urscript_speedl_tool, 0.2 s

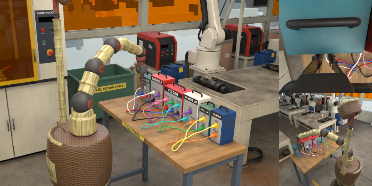R 23 831 2493, 4 100 3, 52 0 -86, 15. Base. Camera 958, 0 34 94, 100 -1 0

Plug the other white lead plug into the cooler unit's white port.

speedl(in_tool([-0.006, 0.000, -0.004, 0.00, 0.01, 0.00]), a=5)
rq_move(200)
set_base([-0.002, -0.001, 0.00])
